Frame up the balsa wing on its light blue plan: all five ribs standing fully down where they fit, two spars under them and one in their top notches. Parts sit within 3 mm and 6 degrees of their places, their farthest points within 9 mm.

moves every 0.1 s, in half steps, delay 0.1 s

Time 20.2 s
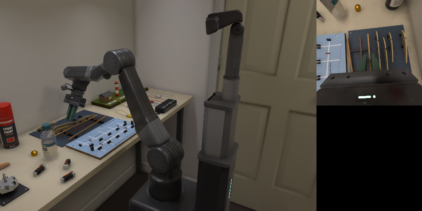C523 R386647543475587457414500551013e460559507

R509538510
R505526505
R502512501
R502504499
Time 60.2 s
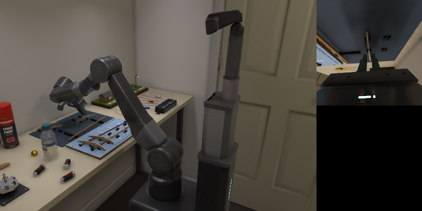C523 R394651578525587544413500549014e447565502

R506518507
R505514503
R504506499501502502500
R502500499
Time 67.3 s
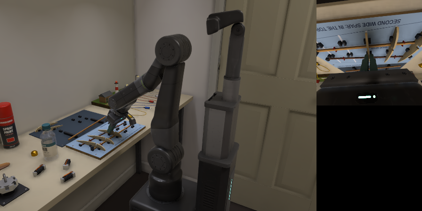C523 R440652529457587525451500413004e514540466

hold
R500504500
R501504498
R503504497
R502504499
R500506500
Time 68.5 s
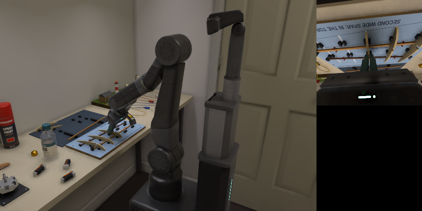C523 R440652529457587525451500413004e514539466

R500516500500500500500
R498500501500500500500
hold
hold
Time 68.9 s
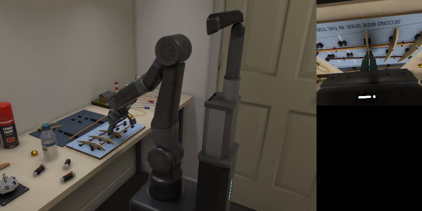C523 R440652529456587524451500413004e514540466

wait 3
R500498500
R500494500
R498494501
R496498501
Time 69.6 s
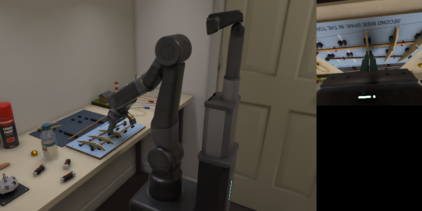C523 R440652529456587524451500413004e515540466

hold
hold
hold
R500502500
R500506500
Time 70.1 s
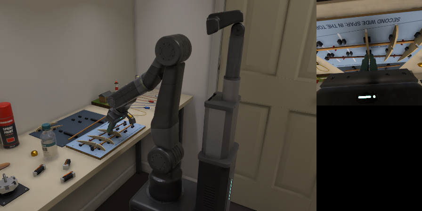C523 R439651529456587524451500413004e514540466

R500508500502502499500
R500508500
R500508500500500500500
R500510500
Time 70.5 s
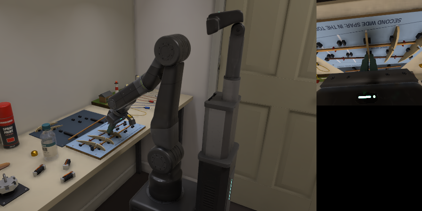C523 R439652529457587525451501413004e513539467

R500512500
hold
hold
hold
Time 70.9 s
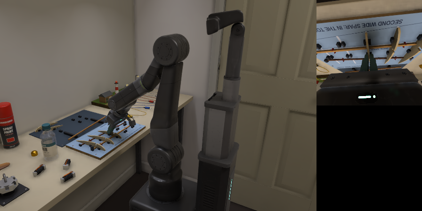C523 R439654529456587525451500413004e512539467

R500502500500500500510
hold
hold
R500500500
hold
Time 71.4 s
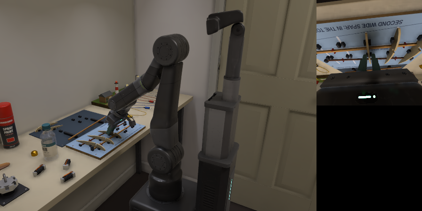C523 R439654529457587525451500413014e512539467

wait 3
R500490500
R496480501500502500500
R481470505498510499500
R459466511496520499500
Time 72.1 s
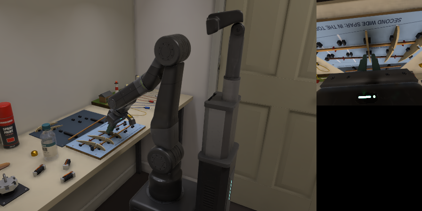C523 R439652529457587525450500413014e514540466

R426474519493534498500
R399484526491548496500
R382494531487556497500
R378500532488560501500
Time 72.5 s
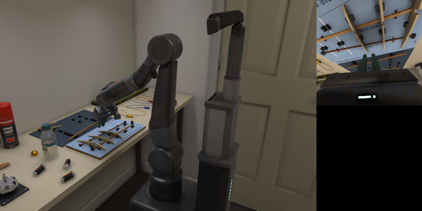C523 R424646533465589530431498428014e504540471

R378502530488562503500
R378500530488562503500
R378500530487562505500
R377500528487562507500
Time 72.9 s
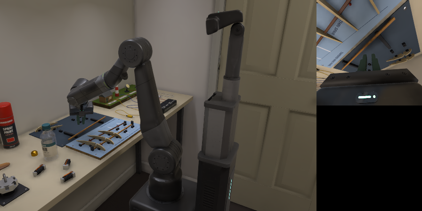C523 R394646541482592534404492473014e470548482

R377500528490562509500
R377502528492560508500
R385506528492556510500
R397508525494552510500
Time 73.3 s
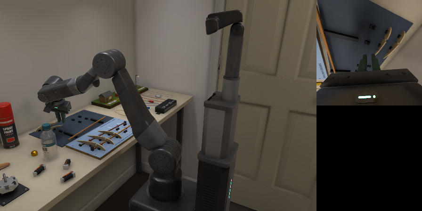C523 R370647546492594533402487514014e451559487

R420508519496540509500
R441510511498528507500
R467504509500516506500
R485502504499508504500
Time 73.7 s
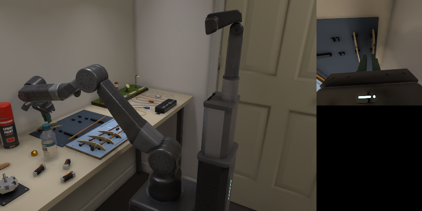C523 R352649550497595531412483544014e434574492

hold
hold
hold
hold
hold
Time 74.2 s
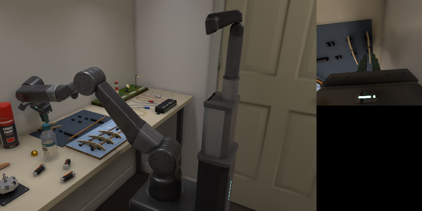C523 R350650551497595531414482547014e432576492

hold
R504496501
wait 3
R501506502
R501514504
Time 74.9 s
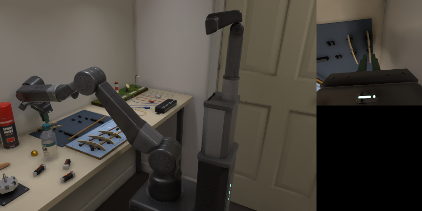C523 R350650551497595531414482547014e433575492

R502520506500502500500
R502522506
R501520504
R501512502
